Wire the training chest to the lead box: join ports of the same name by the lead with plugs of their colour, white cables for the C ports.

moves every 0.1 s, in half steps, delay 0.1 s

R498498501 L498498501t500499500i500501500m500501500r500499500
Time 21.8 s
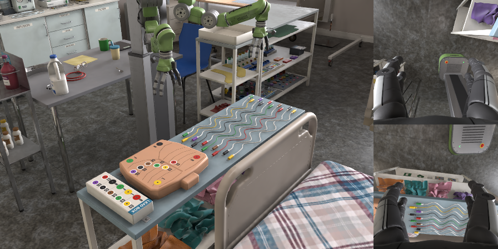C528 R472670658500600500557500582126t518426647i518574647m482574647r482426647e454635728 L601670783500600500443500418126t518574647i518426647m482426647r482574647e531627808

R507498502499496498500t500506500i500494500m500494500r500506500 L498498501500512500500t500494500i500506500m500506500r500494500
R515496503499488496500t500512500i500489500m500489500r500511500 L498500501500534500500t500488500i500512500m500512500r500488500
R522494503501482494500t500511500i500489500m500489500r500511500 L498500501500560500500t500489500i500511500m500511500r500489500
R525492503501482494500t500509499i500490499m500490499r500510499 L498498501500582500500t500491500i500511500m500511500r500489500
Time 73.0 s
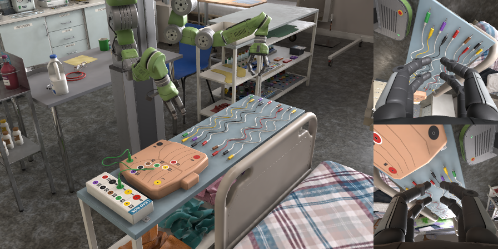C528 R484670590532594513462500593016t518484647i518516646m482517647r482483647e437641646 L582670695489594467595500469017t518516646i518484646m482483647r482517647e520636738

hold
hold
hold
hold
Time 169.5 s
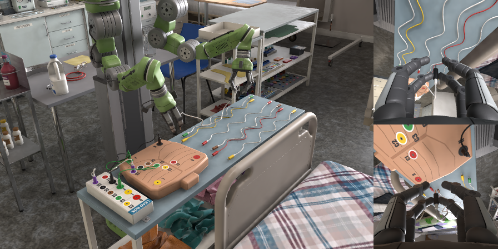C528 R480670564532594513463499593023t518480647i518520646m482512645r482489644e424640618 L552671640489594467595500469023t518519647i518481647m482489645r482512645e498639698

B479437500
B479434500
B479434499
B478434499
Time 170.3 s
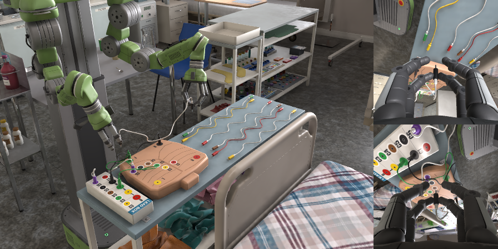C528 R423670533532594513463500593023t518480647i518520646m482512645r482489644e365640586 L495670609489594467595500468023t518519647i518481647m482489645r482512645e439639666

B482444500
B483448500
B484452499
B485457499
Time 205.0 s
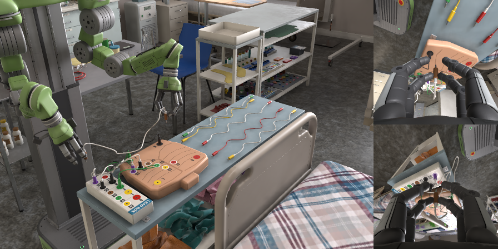C528 R399670514532594512464500593022t518481647i518519647m482511645r482489645e340641566 L471670590489594467595500468024t518520647i518480647m482489644r482511645e414637646

B495483500
B497489500
hold
hold
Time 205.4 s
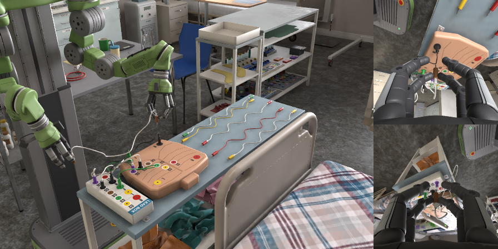C528 R393670510532594512464500593022t518481647i518519647m482511645r482489645e336641563 L465670586489594467595500468024t518520647i518480647m482489644r482511645e409637643

hold
hold
hold
hold
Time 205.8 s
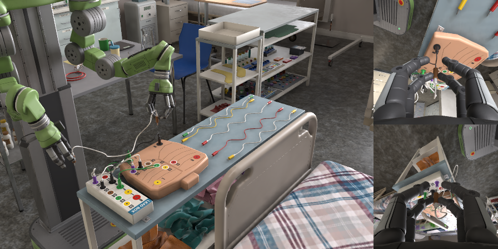C528 R394670511532594512464500593022t518481647i518519647m482511645r482489645e336641563 L466671587489594467595500468024t518520647i518480647m482489644r482511645e409637644

hold
hold
hold
R523500517e502498499 L477500477e497512492
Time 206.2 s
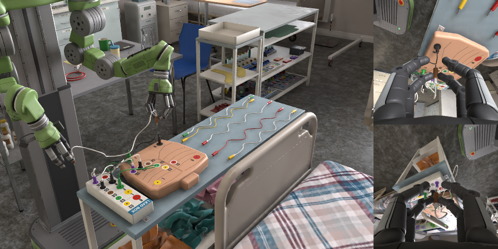C528 R394670511532594512464500593022t518481647i518519647m482511645r482489645e336641563 L466670586489594467595500468024t518520647i518480647m482489644r482511645e409637644

R549502531 L454500447
R569506521 L439498430
R580508499 L436498423
R579512472499498498500 L447504414
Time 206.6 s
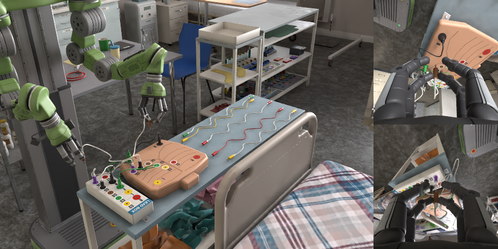C528 R405671514531594512464500593022t518481647i518519647m482511645r482489645e342643560 L456670575489594468595500468024t518520647i518480647m482489644r482511645e407639640

R572516450 L468508409
R560532447 L509520416
R546548455 L542532430
R528552474 L543548454
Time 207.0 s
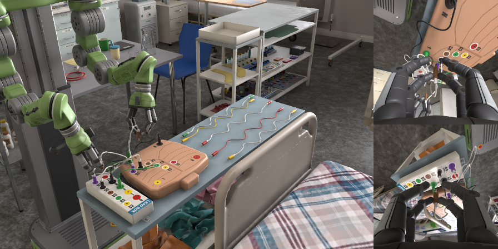C528 R420677504531594513462500593022t518481647i518519647m482511645r482489645e352642550 L453674555489594468595501468024t518520647i518480647m482489644r482511645e413640630

R510546490 L527560479
R498534501 L510552497
R495522504 L501534504
R497514502 L499522506
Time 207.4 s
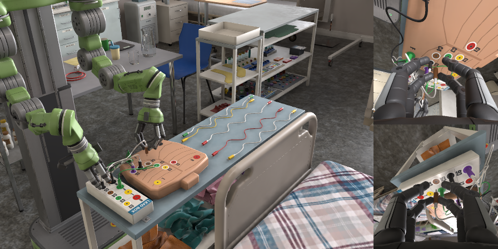C528 R423687502532594512463500593022t518481647i518519647m482511645r482489645e352646550 L458685550488594468595501468024t518520647i518480647m482489644r482511645e415644628

R497510500 L500514503
R499506498 L501508502
R500504500 L501506502
hold
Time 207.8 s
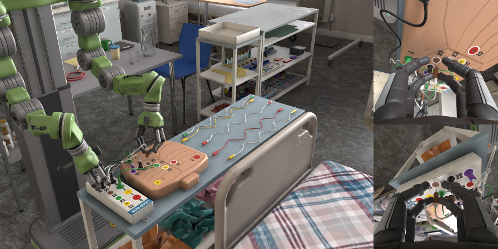C528 R423689502532594512463501593022t518481647i518519647m482511645r482489645e352646550 L458689550489594467595500468024t518520647i518480647m482489644r482511645e414645628

hold
hold
hold
R498500501
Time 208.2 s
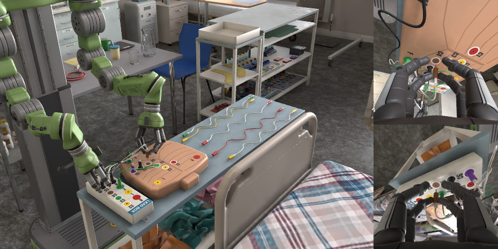C528 R423689502532594512463501593022t518481647i518519647m482511645r482489645e352646550 L458689551489594467595500468024t518520647i518480647m482489644r482511645e414645628

L500498500
hold
hold
hold
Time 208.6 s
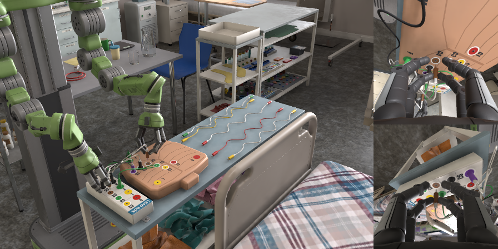C528 R423689502532594512463501593022t518481647i518519647m482511645r482489645e352646550 L458689550489594467595500468024t518520647i518480647m482489644r482511645e414645628

R497506502497502500500 L498504501499498498500
R497514502 L498512501499496496500
R500516503497502500500 L497514502
R500512503 L497514502
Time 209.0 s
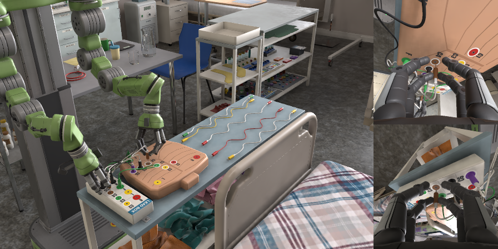C528 R423692502532594510464502593022t518481647i518519647m482511645r482489645e352648552 L458691550491594467595498470024t518520647i518480647m482489644r482511645e413646629

R498510501 L498512501
R498510501 L500510500
R498510501498500504500 L498508501502500499500
R498508501496500508500 L498508501506500498500
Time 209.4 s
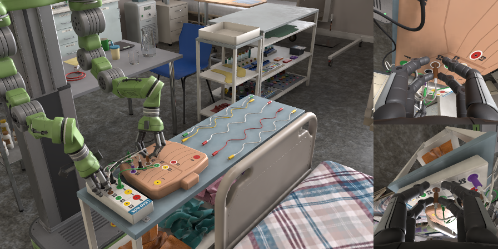C528 R423694502532594510464503593022t518481647i518519647m482511645r482489645e351649552 L458693550491594467595498470024t518520647i518480647m482489644r482511645e413647629

R500510503496500511500 L498508501509500498500
R500510503495500514500 L498508501509500498500
L498508501506500498500
R498512501499500506500
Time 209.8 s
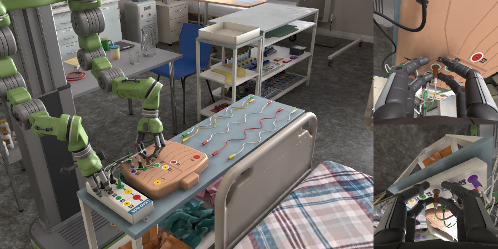C528 R423694502525597507464503593022t518481647i518519647m482511645r482489645e354647552 L458694550493596472595498470024t518520647i518480647m482489644r482511644e414646627

R497512502 Le502510493
L498504501503500500500
hold
hold
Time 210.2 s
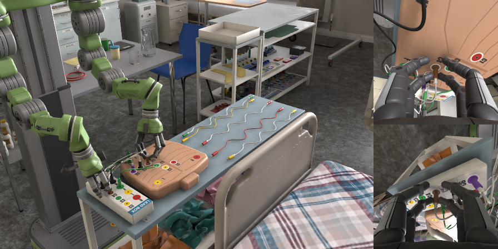C528 R423695502524597507464503593022t518481647i518519647m482511645r482489645e354647551 L458694550493596473595498470024t518520647i518480647m482489644r482511644e414647627

R498502501t500503500i500497500m500504502r500497501 L500500503t500497500i500503500m500495502r500504502
R498496501m500507503r500494502 L500496503t500495498i500507498m500501500r500498500
R500496503i500498500m500507502r500493502 Lt500490496i500515494m500510496r500489496
Rm500506501r500495501 L498496501t500499500i500501500m500496501r500504501
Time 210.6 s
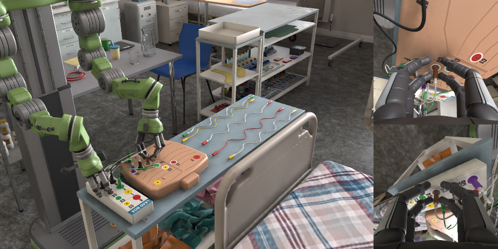C528 R423694502524597507464502593017t518483647i518517647m482515647r482485646e354647551 L458694551493596473595499470015t518516646i518485646m482487645r482512645e414647626

Rr500499500 Lt500503502i500496502m500494502r500506502
R497494502498500501500 L498494501m500494502r500507502
R500490503498498504500 L497490500506500498500m500497501r500503501
R501484502499498508500 L499486498513500497500m500500501r500500499
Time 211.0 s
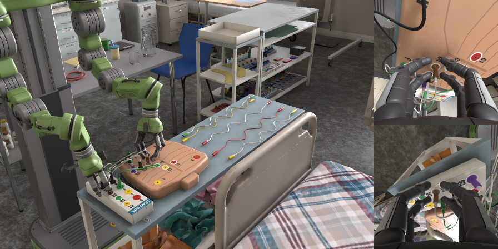C528 R423693502522597506463502593017t518484647i518517647m482519647r482483647e355646551 L457693550493597475595499470017t518517647i518484646m482483647r482518647e414646626

R503484500500500510500m500499500 L500486497513500497500m500501500r500499500
R503488500499500508500m500498500 L499488498512502499500r500499500
R501492502 L498492501
Rm500498500 L498496501502500499500
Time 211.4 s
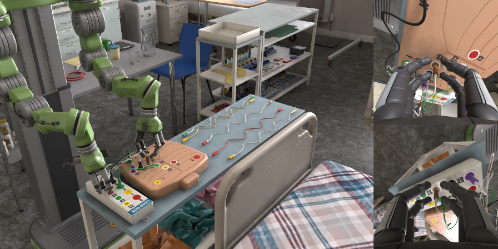C528 R424691502517598506463501593017t518484647i518517647m482518647r482483647e357644550 L458691550494598483595500469017t518517647i518484646m482483647r482517647e415643622

R497498502501500502500
R497498502
hold
hold
Lt500503500i500497500m500509500r500491500
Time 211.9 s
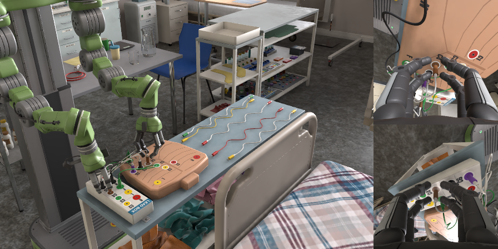C528 R423691502516599507463500593017t518484647i518517647m482517647r482483647e358643550 L458691550495598483595500469017t518517647i518484646m482483647r482517647e415642622

Lm500518492r500482492
Lm500518492r500482492
Lm500518491r500482491
Lm500517491r500483491
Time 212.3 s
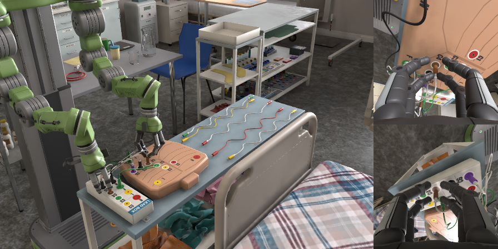C528 R423691502516599507463500593017t518484647i518517647m482517647r482483647e358643550 L458691550495598483595500469023t518520647i518481647m482491645r482509645e415643622

hold
Lm500517491r500483491
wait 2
Rt500497500i500503500m500482493r500518493
Rm500482492
Rm500482492r500518492
Rm500483491r500517491
Rm500483491
hold
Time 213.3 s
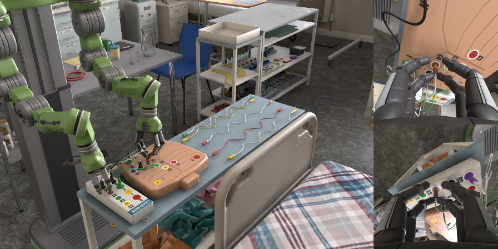C528 R423691502516599507463500593023t518481647i518520647m482509644r482491644e358643550 L458691550495598483595500469023t518520647i518481647m482491645r482509645e415643622

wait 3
R498500501 L498500501
R498502501 L500502500
R498508501 L498508501
R498514501 L498512504
R497518502 L498518504
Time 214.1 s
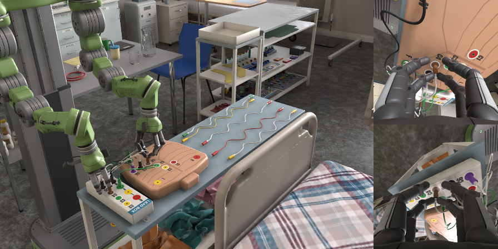C528 R423691502516598506463500593023t518481647i518520647m482508644r482491644e358643550 L458691550495598483595499469023t518520647i518481647m482491644r482509644e415643622

R496522501m500486494 L500522503
R497528500 L500524503
R498530501r500513494 L500524503
R497530502500500503500r500514494 L500524503
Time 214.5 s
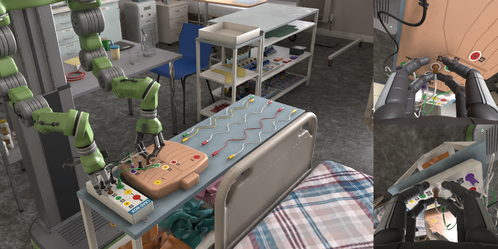C528 R423692502518598506463501593023t518481647i518520647m482509643r482492643e358644550 L458693550495598482595499469023t518520647i518481647m482491644r482509644e415644622

R498524501m500486494r500514494 L498524501m500514494r500486494
Rm500490496
hold
hold
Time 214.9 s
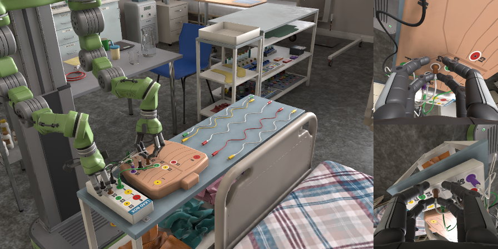C528 R423693502518598506463501593023t518481647i518520647m482509642r482491643e357645550 L458693550495598481595499469023t518520647i518481647m482491643r482509643e415644622

R498508501t500502499i500498499m500506503r500495503 L498508501t500498500i500502500m500495503r500504503
R500496503t500507497i500491497m500499501r500501501 L498496501t500493498i500509497m500502501r500498500
R500494503t500507498 L500494500
Rt500504499m500497500 L498496501503500500500t500499500i500500501m500494502r500507502
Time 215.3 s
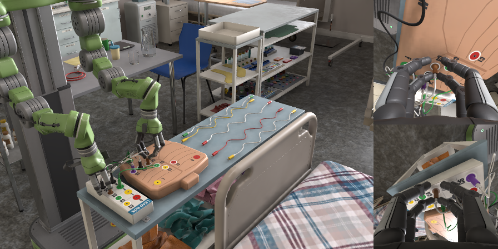C528 R423693502517598506463500593010t518486645i518513644m482511644r482490644e357644550 L458693550494598483595500469011t518514645i518487644m482489645r482509644e415643622

Rt500497502i500503502m500506503r500493503 Li500496502m500493502r500510503
R497492502m500507503r500491503 L496494505m500493502
R493482500r500491502 L500476510m500497501r500503501
R488468497i500502501m500502501r500497501 L503458518m500501500
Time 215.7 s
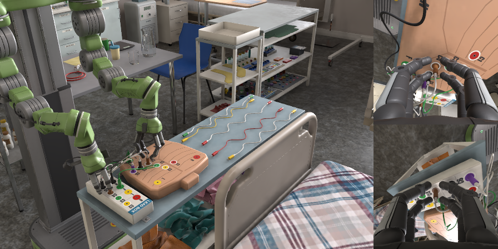C528 R423691502516598506463500593015t518484647i518515646m482517647r482483647e357644550 L458690551494598483595500469016t518516646i518484646m482482647r482518647e415642622

R479454496r500501499 L510442533m500501500r500499500
R471444495502500499500m500499499 L518436549498500501500
R455446494502500496500 L524446567494500502500e504490532
R442454494502500496500e484488499 L532464581492500503500e503502540
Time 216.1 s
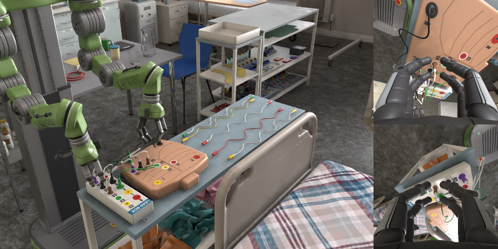C528 R418681501518598507463500593016t518484647i518516647m482516647r482483646e356641550 L461679558494598482595500469016t518516646i518484646m482483647r482517647e416639625

R431466495502500493500e462498506 L535478589492500503500e504504522
R426478496504500492500 L535484589492500503500
R424482495506500491500 L536486591492500503500
R424484495506500491500r500500501 L536486591492500503500
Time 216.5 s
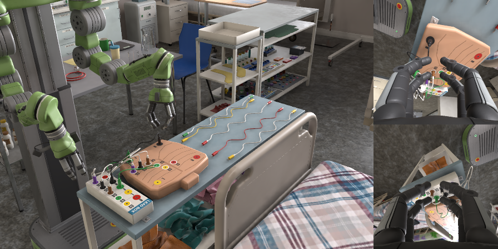C528 R401674499524597509463501593016t518484647i518516647m482516646r482483646e344640553 L470674580492596475595500469016t518516646i518484646m482483647r482517647e415640637

R424484495504498492500 L535484589492500503500
R426484496504498492500 L534486587494500502500
R436486496505500494500 L532488579494500502500
R449490499504500495500 L526488563494500502500
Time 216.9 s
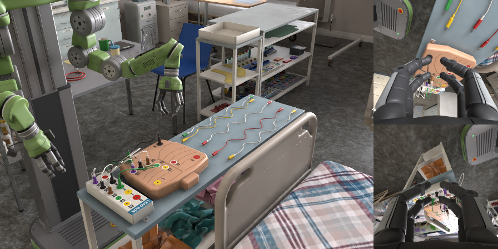C528 R385670498531594512463500593016t518484647i518516647m482516646r482483647e336639556 L478670598490594469595500469016t518516646i518484646m482483647r482517647e417637644

R470494500 L515492536
R490498500 L504498512
hold
hold
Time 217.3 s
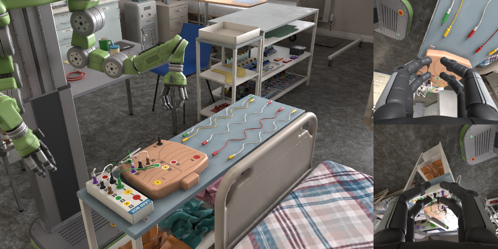C528 R382670498532594513463500593016t518484647i518516647m482516646r482483647e334638557 L480670603489594468595500469016t518516646i518484646m482483647r482517647e417636646

hold
hold
B500501500
B500505500
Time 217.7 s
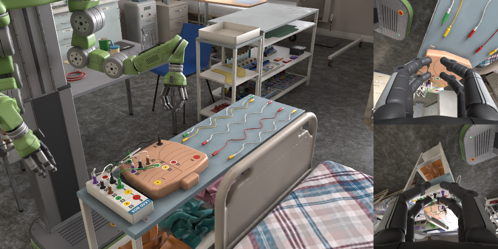C528 R382670498532594513463500593016t518484647i518516647m482516646r482483647e334638557 L480670603489594468595500469016t518516646i518484646m482483647r482517647e417636646

L500500503 B500512500
B501518500
B501524500
B501529500
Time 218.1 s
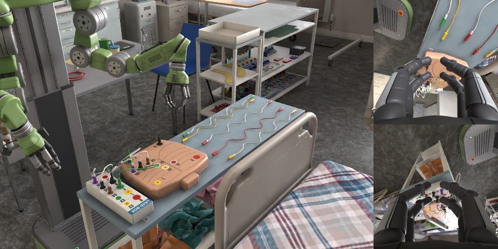C528 R387670503532594513463500593016t518484647i518516647m482516646r482483647e339638562 L485669608489594468595500469016t518516646i518484646m482483647r482517647e423636651

B501534500
B501539501
B501544501
B501548500
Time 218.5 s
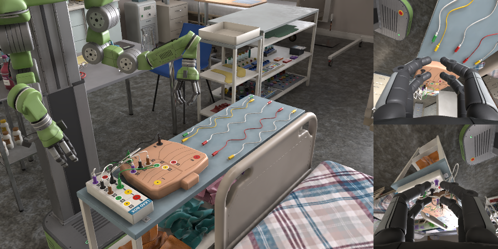C528 R399670515532594513462500593016t518484647i518516647m482516646r482483647e351638574 L497670620489594468595500470016t518516646i518484646m482483647r482517647e435636663

B501552500
B501556500
B502559501
B502562501
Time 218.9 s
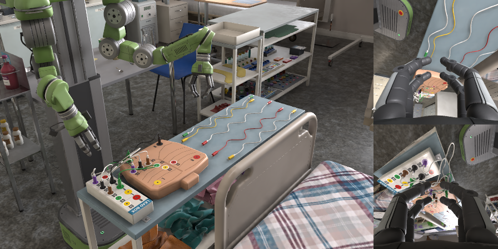C528 R414670530532594513462500593016t518484647i518516647m482516646r482483647e364638587 L512670635489594468595500469016t518516646i518484646m482483647r482517647e447636676

B502563500
B502565500
B502566500
B501567501
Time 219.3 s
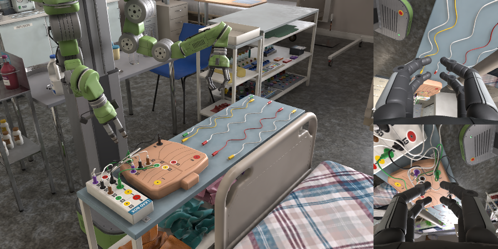C528 R437670553532594513462500593016t518484647i518516647m482516646r482483647e389638612 L535670658489594468595500470016t518516646i518484646m482483647r482517647e472636701

B501566501
B502565501
B502565500
B502563500
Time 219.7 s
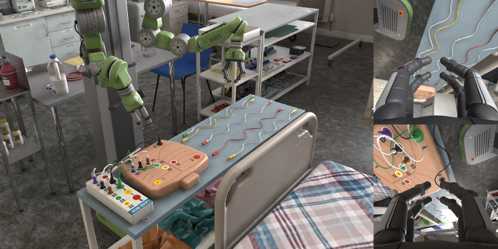C528 R455670572532594513462500593016t518484647i518516647m482516646r482483647e405638627 L553670677489594468595500470016t518516646i518484646m482483647r482517647e487636717

B502561500
B502558500
B501555500
B501551501
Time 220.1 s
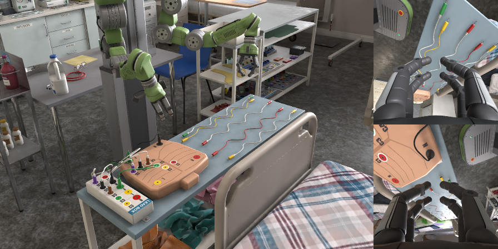C528 R477670593532594513462500593016t518484647i518516647m482516646r482483647e428638651 L574670698489594468595500470016t518516646i518484646m482483647r482517647e511636740

B501547501
B501542500
B501538500
B501533500
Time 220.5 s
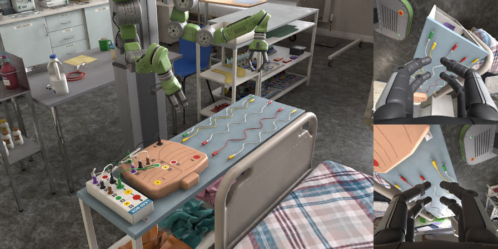C528 R489670605532594513462500592016t518484647i518516647m482516646r482483647e439638662 L586670710489594467595500470016t518516646i518484646m482483647r482517647e521636751

B501527500
B500522500
B500516501
B500510500
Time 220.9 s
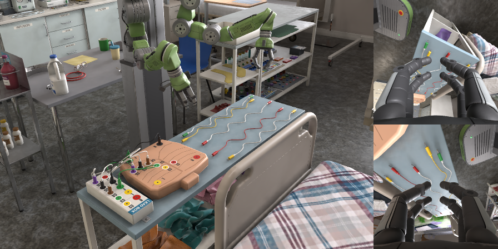C528 R497670614531594513462500592016t518484647i518516647m482516646r482483647e449638672 L595670719489594467595500470016t518516646i518484646m482483647r482517647e531636761

hold
hold
hold
hold
